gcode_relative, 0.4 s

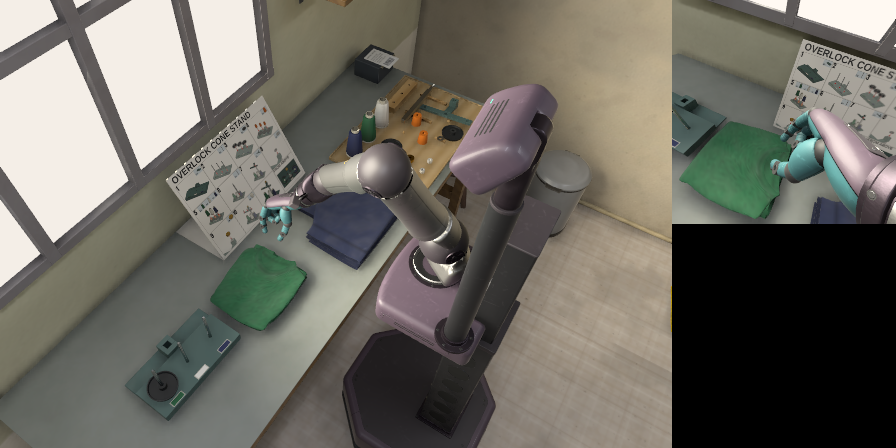R 478 128 187, -1 42 -91, 100 4 1, 20, tips 15 23 125, 15 71 126, 7 43 74, -10 40 66, -22 39 59. Base. Camera -130 773 1363, 33 -51 -79, -84 -54 1

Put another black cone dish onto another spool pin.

G91 G1 X-5.3 Y-94.9 Z-11.4 A0.1 B-0.2 C-11.4 S19.8
